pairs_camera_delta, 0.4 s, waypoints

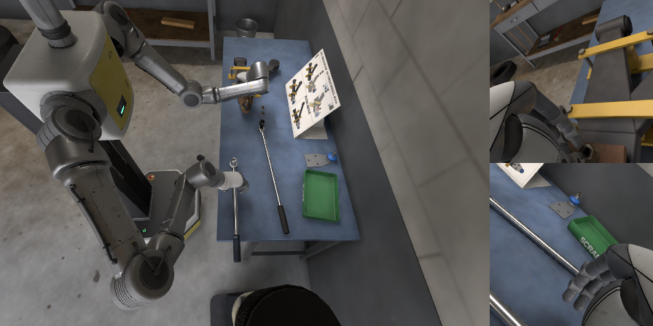R -51 101 953, -6 49 87, 97 -19 18, 43, tips 14 21 134, 25 81 135, 7 80 136, -11 81 131. L -3 -408 1294, -7 50 86, 65 68 -34, 1, tips 18 -47 132, 26 -67 137, 7 -62 135, -11 -44 69. Base. Camera 1025, 7 -50 -87

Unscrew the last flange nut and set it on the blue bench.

R: position x=+3 y=-2 z=+3 rotation rx=+0.0 ry=-0.1 rz=+0.1 grip=+1 thumb thumb_x=+0 thumb_y=-1 thumb_z=+0 middle middle_x=+0 middle_y=+1 middle_z=+0 ring ring_x=+0 ring_y=+0 ring_z=+0 | L: position x=+11 y=-2 z=+10 rotation rx=+0.2 ry=+0.4 rz=+0.3 grip=+25 thumb thumb_x=-4 thumb_y=+19 thumb_z=+3 index index_x=-1 index_y=-3 index_z=-2 middle middle_x=+0 middle_y=-9 middle_z=+0 ring ring_x=+0 ring_y=+0 ring_z=+2
